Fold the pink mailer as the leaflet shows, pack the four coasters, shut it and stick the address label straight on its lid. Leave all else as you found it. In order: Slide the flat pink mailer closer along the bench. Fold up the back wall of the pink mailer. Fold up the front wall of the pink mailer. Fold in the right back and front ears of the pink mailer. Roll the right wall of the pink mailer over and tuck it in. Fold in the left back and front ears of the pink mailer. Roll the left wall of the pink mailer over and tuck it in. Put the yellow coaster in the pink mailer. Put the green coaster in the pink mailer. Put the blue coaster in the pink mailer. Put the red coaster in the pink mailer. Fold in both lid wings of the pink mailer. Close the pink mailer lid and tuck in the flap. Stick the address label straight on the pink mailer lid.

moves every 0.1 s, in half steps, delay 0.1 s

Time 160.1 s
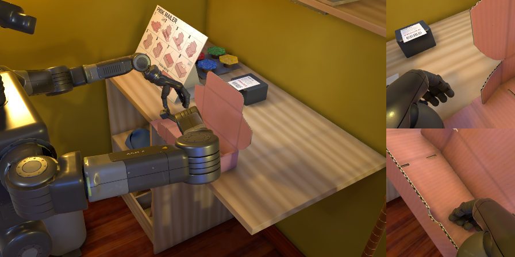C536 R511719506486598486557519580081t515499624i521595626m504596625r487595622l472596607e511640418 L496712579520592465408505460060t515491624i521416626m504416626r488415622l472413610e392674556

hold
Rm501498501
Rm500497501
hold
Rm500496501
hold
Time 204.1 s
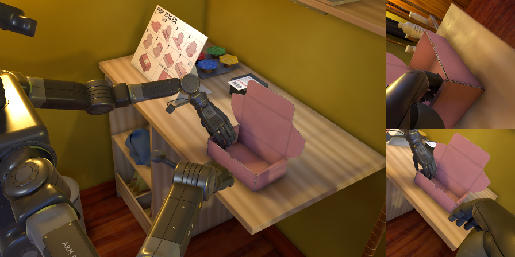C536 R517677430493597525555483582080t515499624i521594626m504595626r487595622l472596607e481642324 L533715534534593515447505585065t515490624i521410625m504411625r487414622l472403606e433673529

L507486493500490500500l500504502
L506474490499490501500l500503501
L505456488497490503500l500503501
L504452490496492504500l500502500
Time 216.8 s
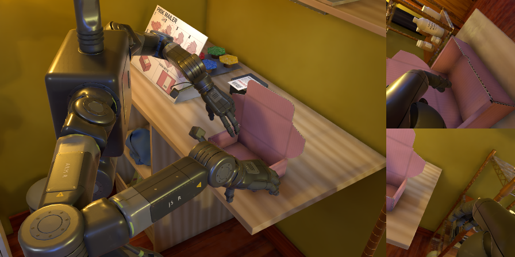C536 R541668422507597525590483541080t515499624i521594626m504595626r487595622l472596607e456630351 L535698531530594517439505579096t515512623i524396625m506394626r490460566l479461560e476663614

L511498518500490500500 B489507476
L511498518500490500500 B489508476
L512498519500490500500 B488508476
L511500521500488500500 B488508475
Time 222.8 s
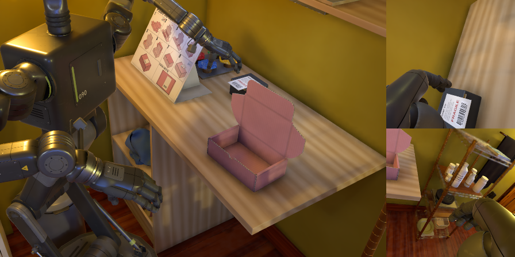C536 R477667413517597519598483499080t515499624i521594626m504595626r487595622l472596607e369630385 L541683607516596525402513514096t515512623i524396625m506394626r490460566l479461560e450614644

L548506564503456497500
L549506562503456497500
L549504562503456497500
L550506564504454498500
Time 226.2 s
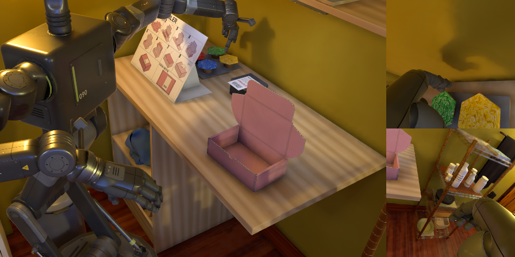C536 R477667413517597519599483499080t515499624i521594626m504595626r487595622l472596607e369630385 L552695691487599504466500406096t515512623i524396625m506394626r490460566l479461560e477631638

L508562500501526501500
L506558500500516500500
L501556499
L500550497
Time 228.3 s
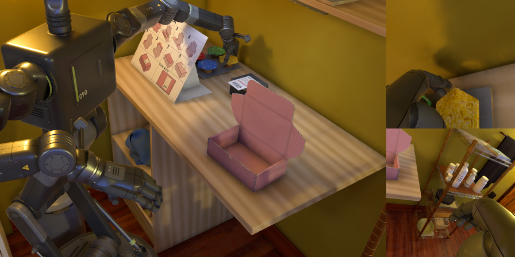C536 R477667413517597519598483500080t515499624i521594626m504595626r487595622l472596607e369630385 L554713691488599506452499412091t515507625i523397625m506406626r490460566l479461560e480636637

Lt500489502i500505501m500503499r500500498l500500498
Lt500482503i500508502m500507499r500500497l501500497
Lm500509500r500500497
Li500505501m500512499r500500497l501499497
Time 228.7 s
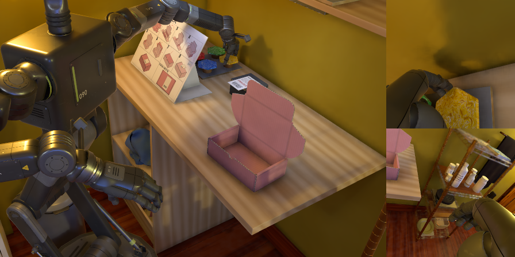C536 R477667413517597519599483499080t515499624i521594626m504595626r487595622l472596607e369630385 L554713691488599506452499412084t516503626i523402626m506405625r490460564l479461558e480636637

Lt499487501m500513499r500500497
Lr500500497l500500498
Lr500500497l500500498
Ll500500498
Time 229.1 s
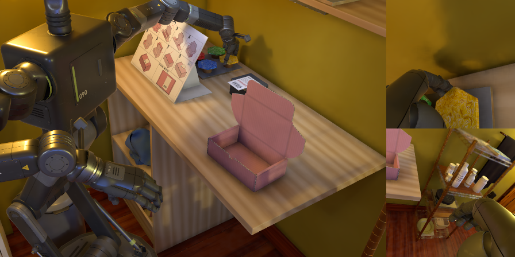C536 R477667413517597519599483499080t515499624i521594626m504595626r487595622l472596607e369630385 L554713691488599506452499412083t515503625i523404627m506406625r490460561l479460555e480636637

Lr500499497l500499498
hold
hold
Lm500512500r499499499l500499498
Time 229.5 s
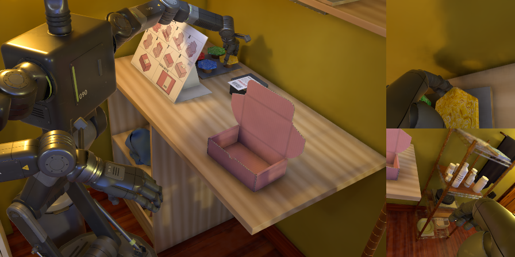C536 R477667413517597519598483500080t515499624i521594626m504595626r487595622l472596607e369630385 L554713691488599506452499412083t515503625i523404627m506406625r491459558l479459552e480636637

L500490497
L500458497
L502424491503502500500r500499499
L505410470503510500500
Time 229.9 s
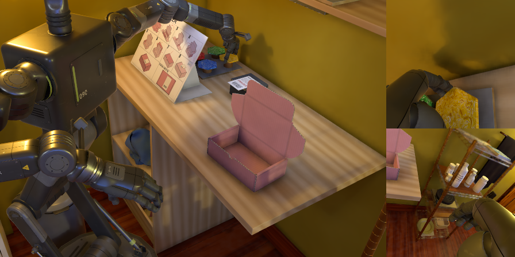C536 R477667413517597519599483499080t515499624i521594626m504595626r487595622l472596607e369630385 L554709691488599506452500412083t515503625i523405627m506406626r490458557l478458551e479635637

L511420443503522503500
L518442414503532505500
L524458392505540507500e471484512
L527470382506542505500
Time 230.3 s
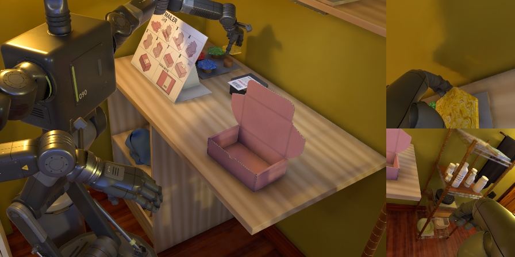C536 R477667413517597519598483499080t515499624i521594626m504595626r487595622l472596607e369630385 L556695680487599511440501420083t515503625i523405627m506406626r490458556l478458551e473628640

L527470379504544504500
L523472381506544505500
L519470383505544507500
L508472386503542505500
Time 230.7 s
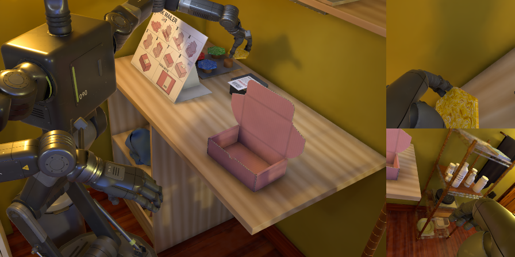C536 R477667413517597519599483499080t515499624i521594626m504595626r487595622l472596607e369630385 L561689656489597519418501443083t515503625i523405627m506406626r490458556l478458551e469626641

L496472390500542506500
L478474398495542506500
L466474406489542506500
L452476412486542506500
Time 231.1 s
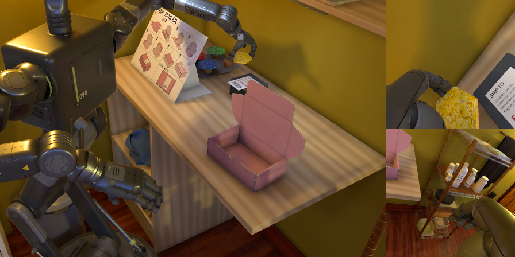C536 R477668413517597519599483499080t515499624i521594626m504595626r487595622l472596607e369630385 L560685638491597521406498465083t515503625i523405627m506406626r490458556l478458551e467624642

L444476413486542506500
L440476414485542508500e450480509
L440476414483542507500e451486507
L438478416483542507500
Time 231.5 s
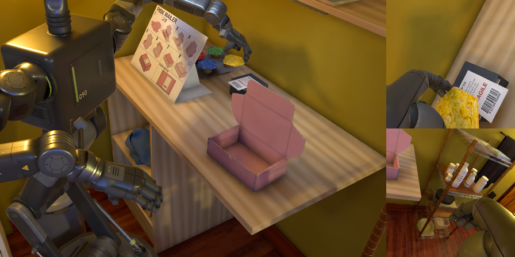C536 R477667413517597519598483499080t515499624i521594626m504595626r487595622l472596607e369630385 L549681622491598515401493492083t515503625i523405627m506406626r490458556l478458551e458619643

L440480414485542508500
L441482413485542508500
L447488410485540508500
L451496408489542509500
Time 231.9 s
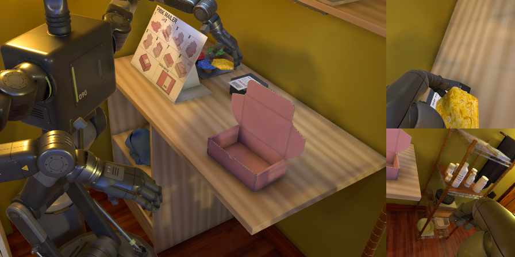C536 R477667413517597519598483499080t515499624i521594626m504595626r487595622l472596607e369630385 L537678606491599509403489520083t515503625i523405627m506406626r490458556l478458551e451617644

L456504402494542510500
L460514397499544510500
L464522396502542510500
L466526394502542510500
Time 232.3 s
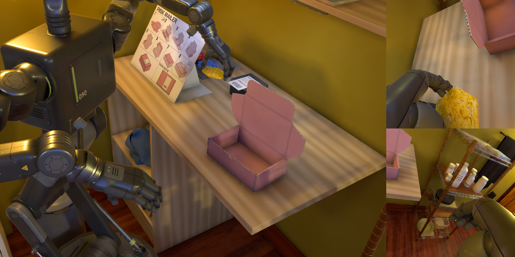C536 R477667413517597519598483499080t515499624i521594626m504595626r487595622l472596607e369630385 L529679588487599509413485546083t515503625i523405627m506406626r490458556l478458551e452618644

L467528393502542510500
L468528394502544510500t498487502r500499500
L468528394503544511500
L470526396502542510500
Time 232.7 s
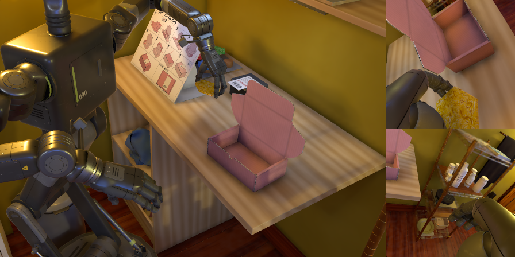C536 R477668413517597519598483499080t515499624i521594626m504595626r487595622l472596607e369630385 L522684568485598515430479568083t515503625i523405627m506406626r490457556l478458551e466624642

L474526394502542510500
L487526397502540507500e603564442
L506524401500534506500e600560433
L535520403494516498500
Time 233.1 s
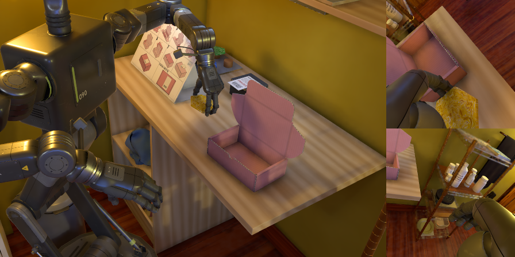C536 R477667413517597519598483499080t515499624i521594626m504595626r487595622l472596607e369630385 L518689549484596521452474584083t514503625i523405627m506406626r490457556l478458551e484636634

L563518406487496491500
L581516412484486485500t500486501m500513499
L590514420482482484500
L596512425482482484500
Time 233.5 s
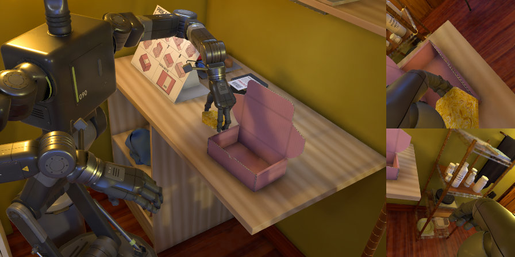C536 R477668413517597519599483499080t515499624i521594626m504595626r487595622l472596607e369630385 L530693531489598514451482585083t514503625i523405627m506406626r490457556l478458551e499645622

L598514426482482484500
L594530431484484485500
L584552438485486487500e528536445
L563584457
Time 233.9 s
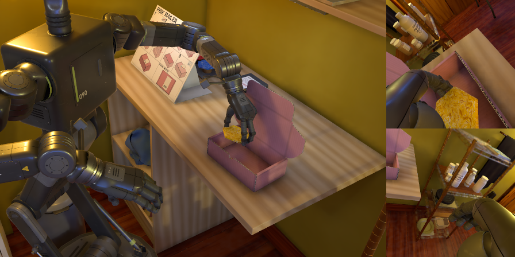C536 R477668413517597519599483499080t515499624i521594626m504595626r487595622l472596607e369630385 L548698517497600503441496581083t514503625i523405627m506406625r490457556l478458551e507652610

L538602475
L517590493
L506558502
L502536504
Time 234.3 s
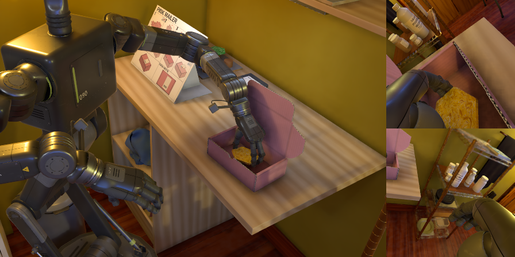C536 R478668413517597519599483499080t515499624i521594626m504595626r487595622l472596607e369630385 L555714512499600500439499579083t514503625i523405627m506406625r490457556l478458551e509660603

L499530504
L499520501
hold
Lt501486502
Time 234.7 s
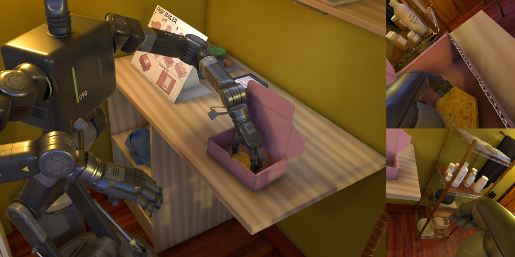C536 R477668413517597519599483499080t515499624i521594626m504595626r487595622l472596607e369630385 L555720512499600500439500579083t514503625i523405627m506406625r490457556l478458551e508662603

hold
hold
hold
L500498503
L498498506
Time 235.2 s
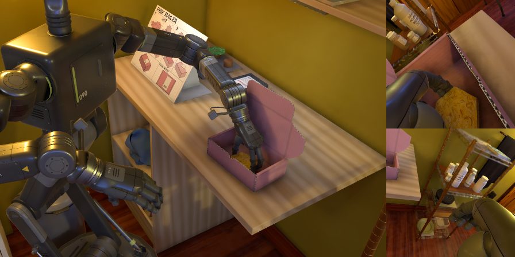C536 R477668413517597519599483499080t515499624i521594626m504595626r487595622l472596607e369630385 L555720512499600500439500579083t516503625i523405627m506406625r490457556l478458551e508663603

L499498507
hold
hold
Lt499487502m500512500
hold
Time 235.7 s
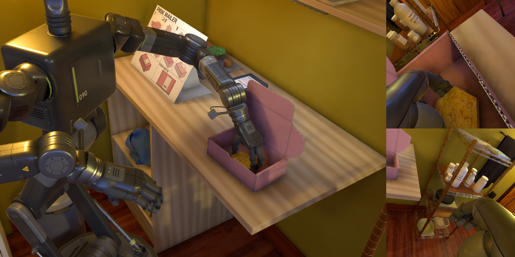C536 R477668413517597519599483499080t515499624i521594626m504595626r487595622l472596607e369630385 L555720513499600500439500579083t516503625i523405627m506406625r490457556l478458551e508662603

L499498499
L494498495 B501502500
L490498491 B503506500
L484500488 B504509500
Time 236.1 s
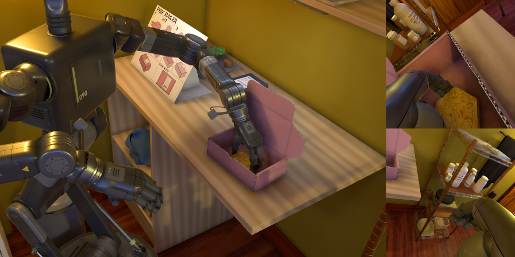C536 R477668413517597519598483499080t515499624i521594626m504595626r487595622l472596607e370630385 L554720512500600500439500579083t516503625i523405627m506407626r490457556l478458551e508662603

L484500485 B505511500
L482500484 B505512501
L481498483 B505511501
L485498487t498487501 B504509500
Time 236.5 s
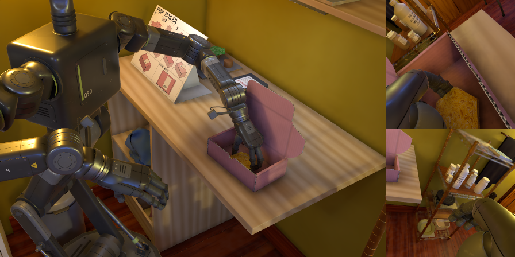C536 R481668416517597519599483500080t515499624i521594626m504595626r487595622l472596607e373630388 L555720513499600500439500579083t516503625i523405627m506407626r490457556l478458551e511664605

L487498491 B503506500
hold
L496498499
hold
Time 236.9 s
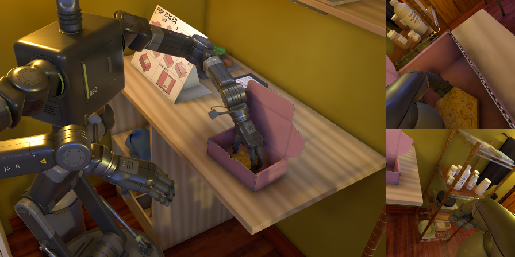C536 R484668418517597519599483500080t515499624i521594626m504595626r487595622l472596607e375630390 L555720513499600500439500579083t515503625i523405627m506407626r490457556l478458551e514664606

hold
hold
hold
hold
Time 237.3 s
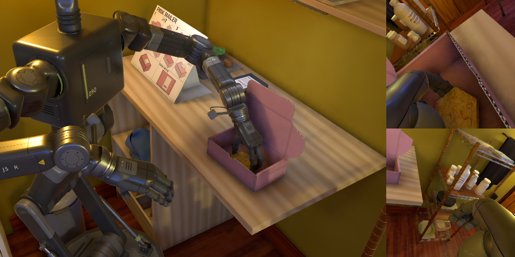C536 R483668418517597519599483500080t515499624i521594626m504595626r487595622l472596607e375630390 L554720513499600500439500579083t515503625i523405627m506407626r490457556l478458551e513664606

Le507484501
Le514468502
Le518456500
Le517458499
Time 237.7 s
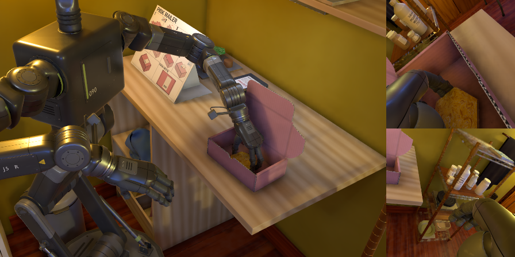C536 R483668418517597519599483500080t515499624i521594626m504595626r487595622l472596607e375630390 L555720513499600500439500579083t514503625i523405627m506407626r490457556l478458551e515662606

Le514464499
Lt500486501
L499498501
hold
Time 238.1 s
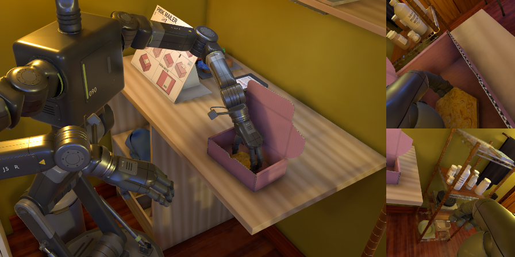C536 R483668418517597519599483500080t515499624i521594626m504595626r487595622l472596607e375630390 L555720513500600500439500579083t515503625i523405627m506407626r490457556l478458551e517655606

hold
Lt500489502m500511500
Lt500495501i500501500m500505500
Lt500501500i500499500m500499500
hold
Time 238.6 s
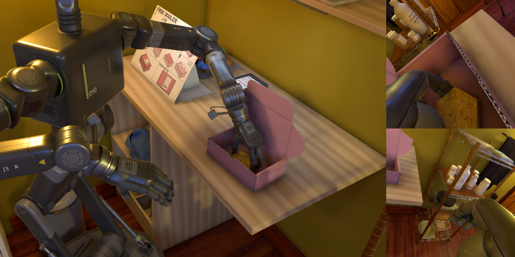C536 R483668418517597519599483500080t515499624i521594626m504595626r487595622l472596607e375630390 L554720513499600500438500579084t515504625i523405627m506406626r490457556l478458551e517655606

Lt500501500i500498500m500498500
Lt500502500i500498500m500498500
Lt500504499i500497499m500495500
Lt500506499i500495499m500490500r500500503l500501501
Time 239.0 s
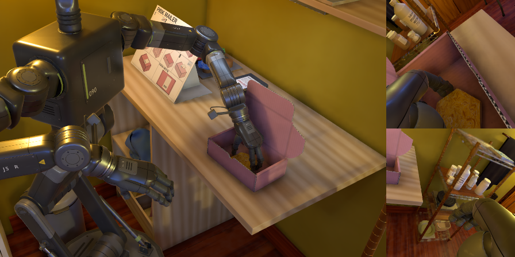C536 R483668418517597519599483500080t515499624i521594626m504595626r487595622l472596607e375630390 L554720513499600500439500579089t515506625i523402627m506403626r490457556l478458551e517655606

Li500494498m500491499r500503506l500502505
Li500493498r500501504l500501504
Lt500501500i500494498r500503504l501501506
Lr500502503
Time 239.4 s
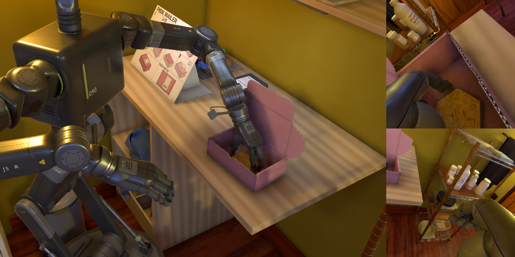C536 R483668418517597519599483500080t515499624i521594626m504595626r487595622l472596607e375630390 L554720513499600500439500579096t515511623i523398625m506394625r490459561l478460555e517655606

Lr500501503l501501504
Lr500500502l500500502
L499496501
L497460500507500493500r500499501
L494414498513500482500r500499501
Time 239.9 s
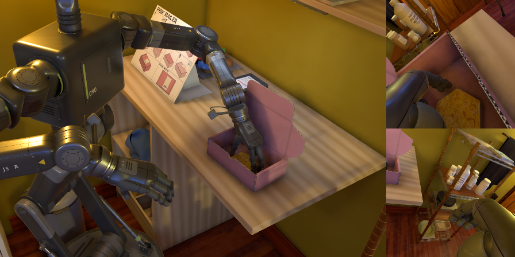C536 R483668418517597519599483500080t515499624i521594626m504595626r487595622l472596607e375630390 L554720513499600500439500579096t515512623i523397625m506394625r490461565l479461559e517655606

L483382501518504476500
L470384516520506478500
L450406541516516491500
L434430565512528505500
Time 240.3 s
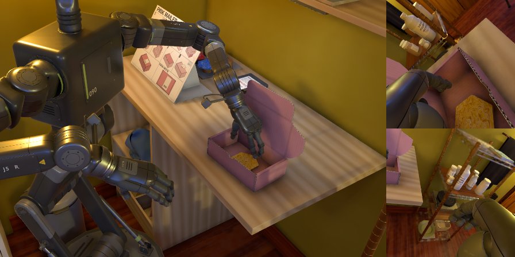C536 R483668418517597519599483500080t515499624i521594626m504595626r487595622l472596607e375630390 L552702514512599510440499580096t515512623i523397625m506394625r490460566l479461560e519649607

L421454582509536516500
L416466588510538519500
L413472591510538519500
L416474594508536521500
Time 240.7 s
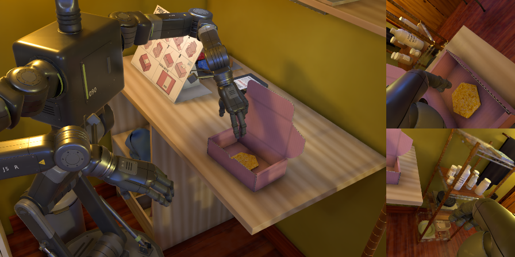C536 R483668418517597520599483500080t515499624i521594626m504595626r487595622l472596607e375630390 L539691527509598515457491590096t515512623i523397625m506394625r490460566l479461560e512641620

L427472601505532521500
L442470607503526521500
L466472614493506517500
L489474621482486514500
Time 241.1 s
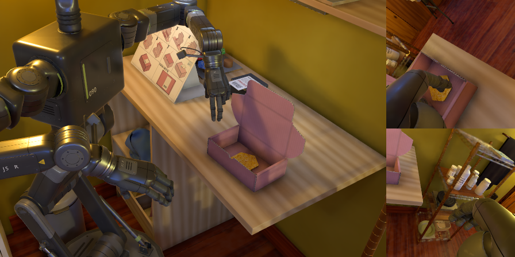C536 R483668418517597520598483500080t515499624i521594626m504595626r487595622l472596607e375630390 L524686546501598518478483596096t515512623i523397625m506394625r490460566l479461560e497635635

L509476628474472511500
L522476632472466510500e358470551
L530478631472466510500e376482534
L533480628474466509500e399494520
